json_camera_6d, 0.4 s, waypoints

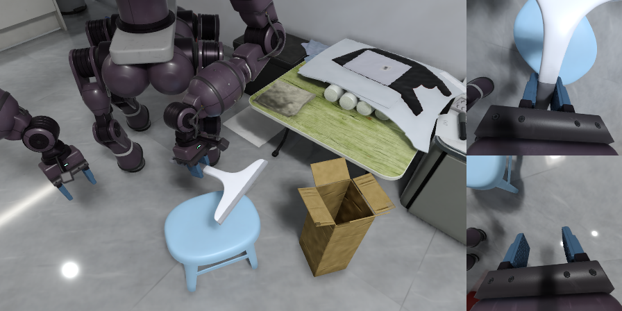R -417 82 851, 22 77 60, -68 56 -47, 59. L -94 39 903, 22 79 58, -54 59 -60, 24. Camera 1053, -1 -69 -72
{"right": {"position": [-0.417, 0.082, 0.851], "rotation": [0.698, 0.305, -0.648, -0.682, 0.558, -0.473], "gripper": 0.059}, "left": {"position": [-0.094, 0.039, 0.903], "rotation": [0.813, 0.175, -0.555, -0.537, 0.592, -0.601], "gripper": 0.024}}

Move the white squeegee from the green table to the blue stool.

{"right": {"position": [-0.417, 0.082, 0.851], "rotation": [0.698, 0.304, -0.648, -0.682, 0.558, -0.473], "gripper": 0.059}, "left": {"position": [-0.166, 0.121, 0.936], "rotation": [0.807, 0.183, -0.562, -0.542, 0.609, -0.579], "gripper": 0.000}}
